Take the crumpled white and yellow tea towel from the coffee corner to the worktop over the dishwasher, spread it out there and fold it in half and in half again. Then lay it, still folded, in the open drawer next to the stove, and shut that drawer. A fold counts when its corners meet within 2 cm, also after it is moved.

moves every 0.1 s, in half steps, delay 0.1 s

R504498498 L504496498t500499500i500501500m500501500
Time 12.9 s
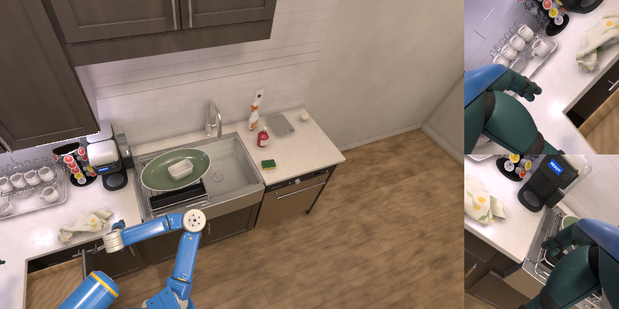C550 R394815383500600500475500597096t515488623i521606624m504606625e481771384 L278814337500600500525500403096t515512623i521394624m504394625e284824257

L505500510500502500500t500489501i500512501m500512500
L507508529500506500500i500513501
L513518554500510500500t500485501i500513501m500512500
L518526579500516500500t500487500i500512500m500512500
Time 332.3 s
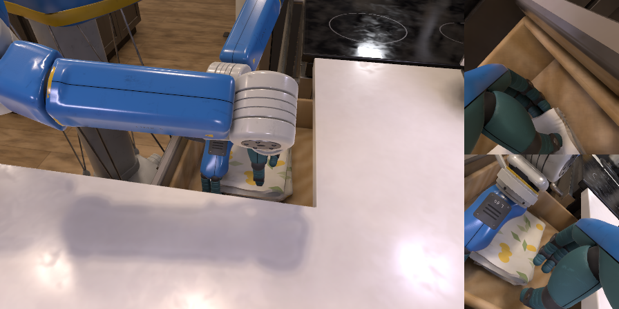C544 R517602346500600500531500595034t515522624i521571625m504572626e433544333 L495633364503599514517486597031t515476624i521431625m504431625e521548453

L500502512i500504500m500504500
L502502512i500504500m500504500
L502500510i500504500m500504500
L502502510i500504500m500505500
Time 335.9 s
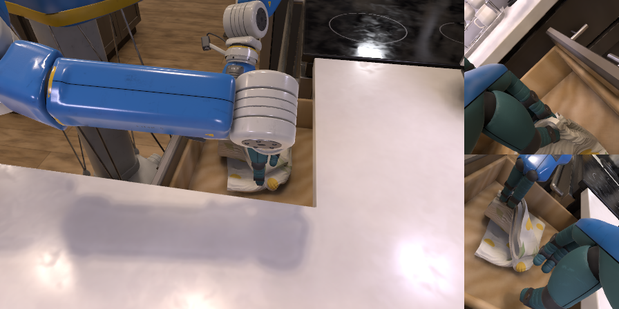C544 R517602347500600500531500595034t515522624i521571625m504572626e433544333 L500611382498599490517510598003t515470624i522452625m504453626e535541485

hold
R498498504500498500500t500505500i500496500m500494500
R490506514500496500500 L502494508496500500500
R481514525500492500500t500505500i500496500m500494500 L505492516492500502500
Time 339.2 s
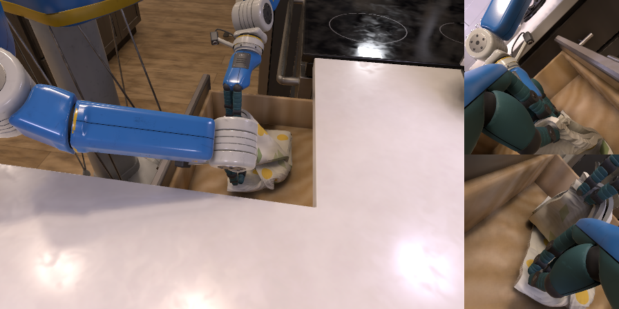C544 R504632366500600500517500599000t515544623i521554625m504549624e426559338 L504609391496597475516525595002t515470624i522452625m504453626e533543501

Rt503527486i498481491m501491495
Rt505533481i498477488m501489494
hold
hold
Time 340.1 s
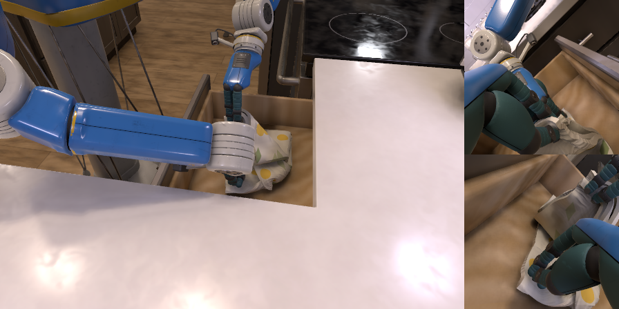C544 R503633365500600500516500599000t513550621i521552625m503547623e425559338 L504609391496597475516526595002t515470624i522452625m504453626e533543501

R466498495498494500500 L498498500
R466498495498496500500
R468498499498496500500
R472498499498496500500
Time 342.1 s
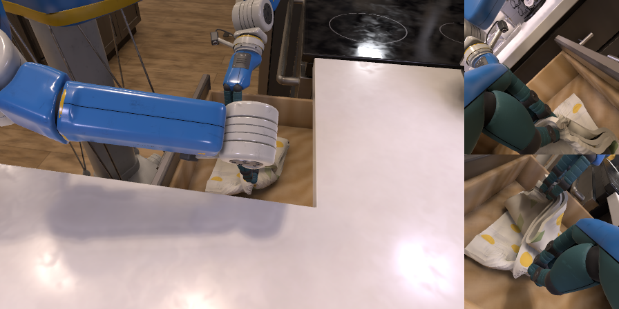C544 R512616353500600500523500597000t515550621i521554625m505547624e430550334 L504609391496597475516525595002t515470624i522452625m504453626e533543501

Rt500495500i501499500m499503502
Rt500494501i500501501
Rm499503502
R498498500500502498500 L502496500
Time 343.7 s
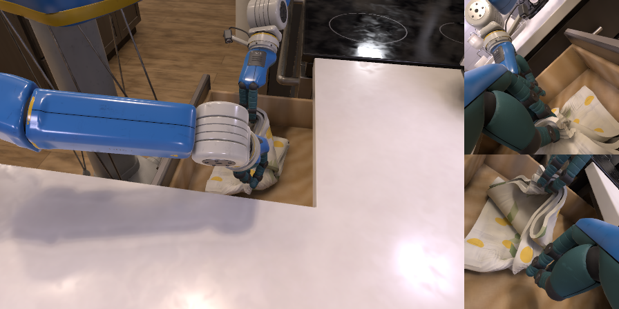C544 R510617353500600500553500585000t514551618i523552626m503549625e421552332 L512607390496597475517526595002t515470624i522452625m504453626e536536500

R494500500500518500500i501504501 L514494500
R494500500500516500500t498491502 L514494500
R494502500500516500500 L514494498
R494502500500516500500m500502500 L514494498
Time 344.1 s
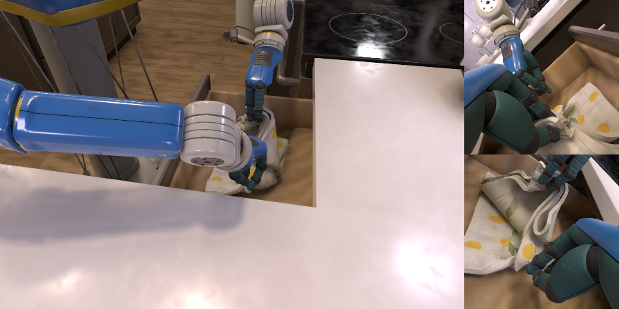C544 R509618352500600500563500578000t514547619i524555627m503549625e417553331 L515606390496597475516526595002t515470624i522452625m504453626e537533499

R494500502500516500500i500499500m501501500 L512496500
R496498502500512500500t499504499i499494498m501498499 L508496500
Rt501518492i498485493m501493496 L502496502
Rt498490502i499498499m500501500
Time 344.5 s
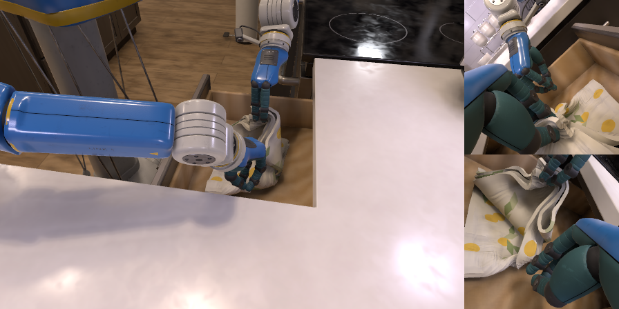C544 R508619352500600500570500571000t512544619i523552626m504550626e414553330 L517606389496597475517525595002t515470624i522452625m504453626e538530498

Rt498489503i499503501
Rm501500500
R498498500500502500500t500489502i499510502m500512500
R498498502500508500500t502483501i499521501m500516500 L500498500
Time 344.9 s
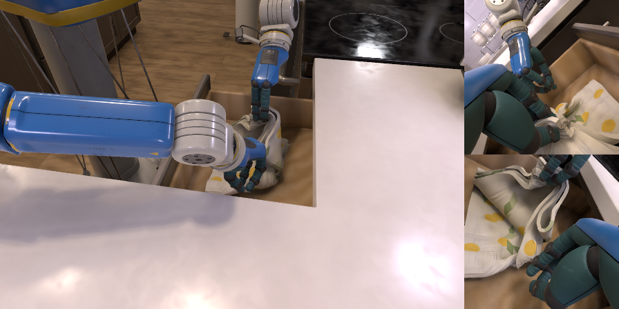C544 R508619352500600500570500571002t511535622i523552626m504551626e414553330 L517606390496597475517525595002t515470624i522452625m504453626e538530498

R498496506500514500500t502485501i500520500e492494494 L502500500
R498494508500518498500t502490501i499514499m500513500 L502500500
R498494508500522498500 L502500500
R496496508500522500500t501500501 L504500500
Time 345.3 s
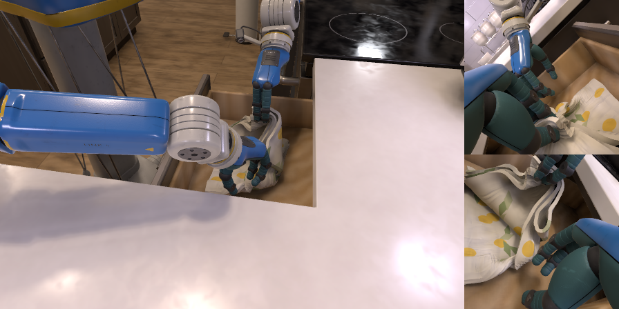C544 R508619353500600500577500564036t513520623i522572626m503569625e412552329 L518606389496597475517526595002t515470624i522452625m504453626e538529497

R498496508500522500500t501501501 L504500500
R498494510500522500500m501501500 L502500500
R498494510500524500500t501501500 L502500500
R498496508500524500500t502501501i500499500 L504500500
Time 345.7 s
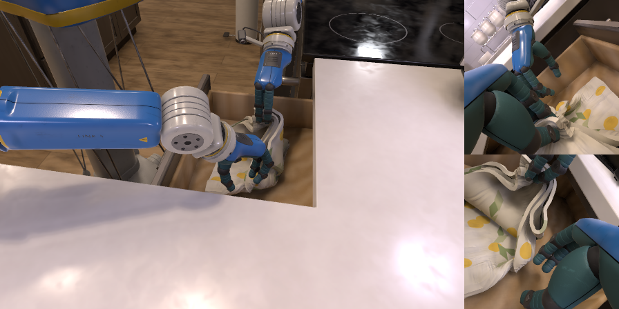C544 R508618355500600500586500551037t514520624i521573626m504572625e409552329 L519607389496597475517525595002t515470624i522452625m504453626e538529496

R498496508500522500500 L504500500
R498496508500522500500 L504500500
R498494508500522500500 L502500500
R498496508500524500500 L502500500
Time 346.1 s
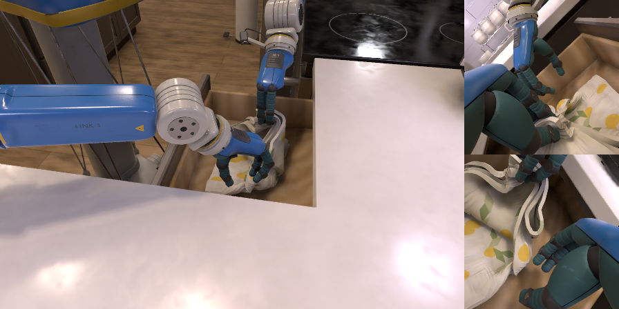C544 R508618356500600500593500536036t515521625i521572626m504573625e407553329 L520608389496597475517525595002t515470624i522452625m504453626e538528496

R498494508500522498500 L502500502
R498496508500522500500 L504500502
R498496508500524500500 L504500500
R498496508498524500500 L504500500
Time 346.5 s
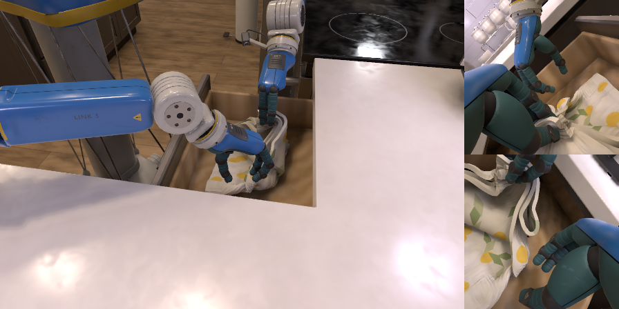C544 R507618357500600501598500520036t515521625i521572626m504573625e405556330 L521608389496597475517525595002t515470624i522452625m504453626e539527495

R498496508498522500500 L504500500
R498496510500522500500 L504500500
R498494508500522500500 L504500500
R498496508500522500500 L504500500
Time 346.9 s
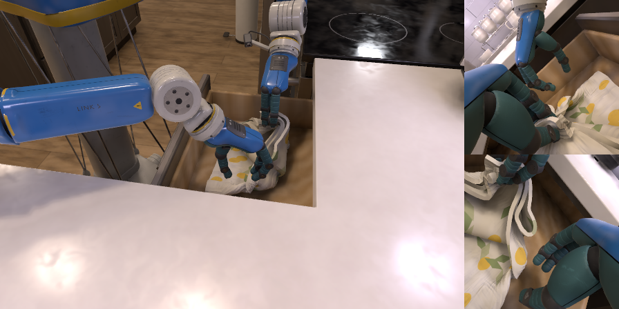C544 R507617358500600500600500504036t515521625i521572626m504573625e404560332 L522609388496597475517525595002t515470624i522452625m504453626e539526494

R498496508500522500500 L502500500
R498496508500520500500 L502500500
R498496506500518500500 L502500500
R498496504
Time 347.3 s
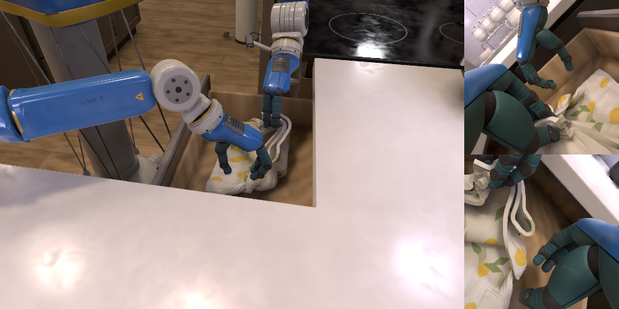C544 R507617360500600500599500490036t515521625i521572626m504573625e404564335 L523609388496597475517526595002t515470624i522452625m504453626e539525492

L498498502
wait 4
R500498502
hold
hold
R498498502
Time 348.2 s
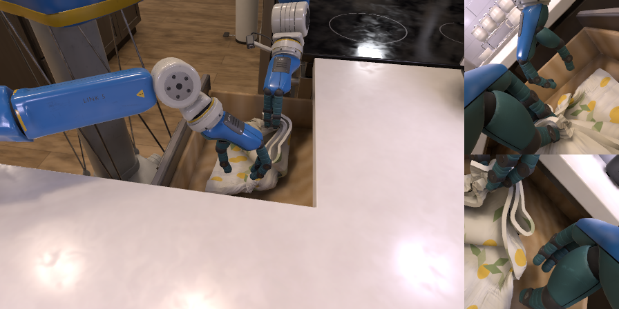C544 R507617360500600500599500487036t515521625i521572626m504573625e404565336 L524610388496597475517525595002t515470624i522452625m504453626e539525492

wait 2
R498504504498504498500 L498498500
R500510506498510496500 L498500500
R500514506500512496500 L498500498
R500512504500512496500 L498500498
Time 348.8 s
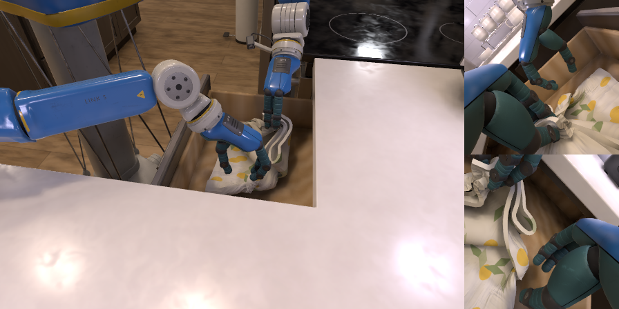C544 R507619361501600500598499483036t515521625i521572626m504573625e403567338 L524610388496597475517525595002t515470624i522452625m504453626e539525492

R500514506498512496500 L498500498
R500514508498514496500 L498502500
R500514506498514496500 L498502500
R500514506498512496500 L498502500
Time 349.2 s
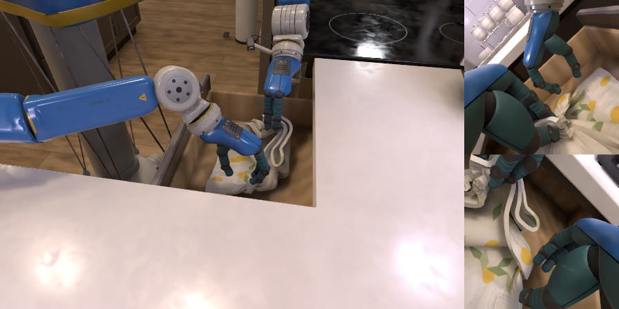C544 R508622362504600499596496474036t515521625i521572626m504573625e403571341 L524611388496597475517525595002t515470624i522451625m504453626e539525491

R500514506498512498500
R500512506500510498500 L498500500
R500506504500506498500
L498498500
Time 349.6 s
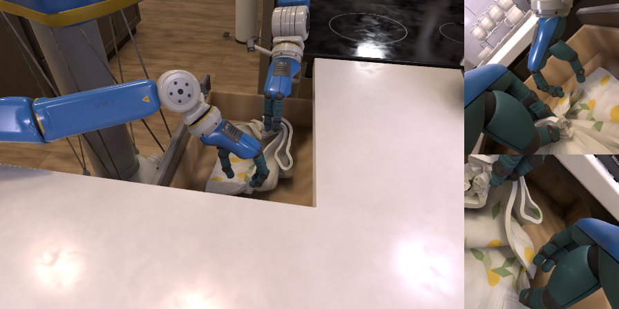C544 R508625363505600498594494467036t515521625i521572626m504573625e403574345 L524611387496597475517525595002t515470624i522451625m504453626e539525491

hold
hold
hold
hold
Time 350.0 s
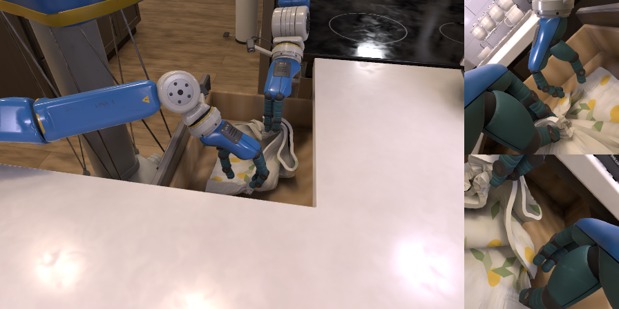C544 R508625363506600498594494466036t515521625i521572626m504573625e402575346 L524611387496597475517525595002t515470624i522451625m504453626e539525490

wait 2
R498488506
R498480510
R498488514
R496502514 L498500500
R496516506e502500502 L500502498
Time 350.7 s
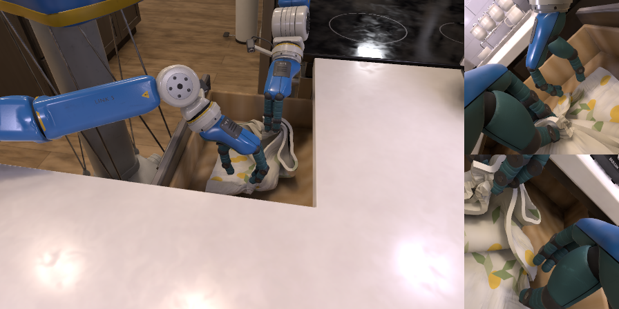C544 R508623364506600498594494466036t515521625i521572626m504573625e403575346 L524611387496597475517525595002t515470624i522451625m504453626e539525490

R500522496 L498504498
R500522492 L498502498
R500520494 L498502498
R500512498 L500500498
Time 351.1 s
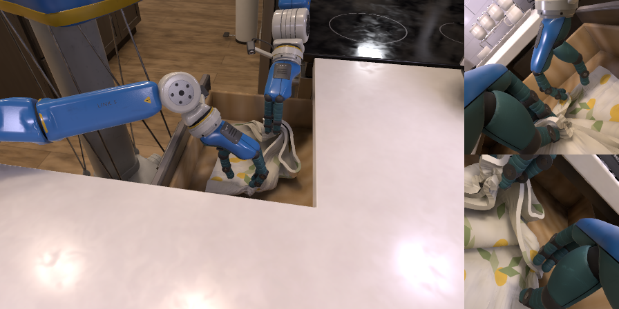C544 R508627364506600498594494466036t515521625i521572626m504573625e403575346 L524612387496597475517525595002t515470624i522451625m504453626e539526489

hold
R498498500
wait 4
R498496500
hold
hold
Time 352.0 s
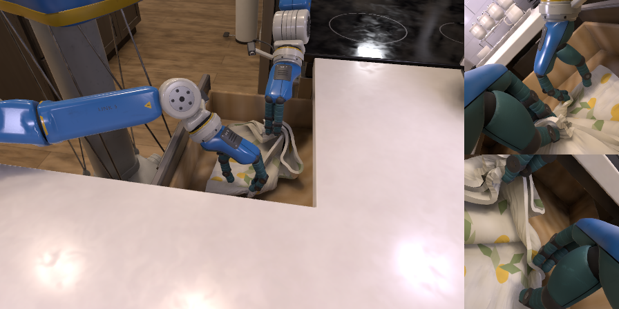C544 R508629364506600498594494466036t515521625i521572626m504573625e402576347 L524613386496597475517525595002t515470624i522451625m504453626e539526489

hold
R500504498
R500510496
R498514496
R498514496
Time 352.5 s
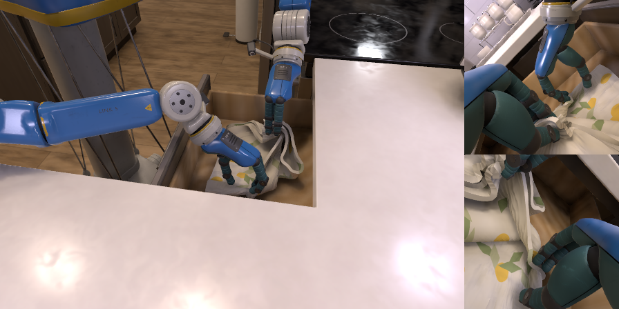C544 R508631363506600498594494466036t515521625i521572626m504573625e403576347 L524613386496597475517525595002t515470624i522451625m504453626e539526489

R498510498
hold
Rt500500499i499500499
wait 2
R500500500t500489500i500513500m499512500 L498498500
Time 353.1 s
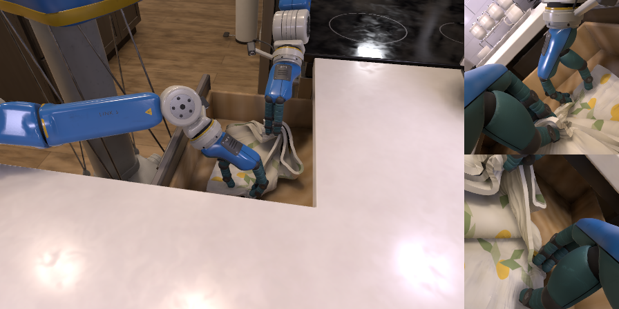C544 R508632363506600498594494466036t515521624i521572625m504573625e402576347 L524613386496597475517526595002t515470624i522451625m504453626e539526489

R502500498t500486501i500518500m499517500 L498500500
R504498498t500487500i500519499m499518499 L498500500
R506498498t500491500i500513499m500513499 L498500498
R506498498500500502500m500502500 L498500498
